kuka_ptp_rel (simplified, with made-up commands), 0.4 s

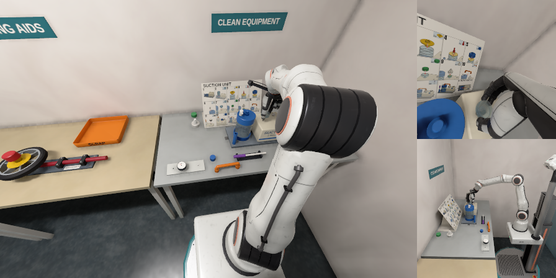R joints 24 12 98 -32 43 23, 636 -285 187, 0 0 -100, 71 -71 0, 43, tips 21 34 176, 34 98 178, 9 98 178, -14 61 79, -31 60 72. Torso joints 465. Base. Camera 20 144 691, 67 -9 -74, -14 -99 0

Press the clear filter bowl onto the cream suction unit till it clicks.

PTP_REL {A1 0.02, A2 0.34, A3 0.73, A4 -0.19, A5 -1.18, A6 0.96}
GRIP(27.7)
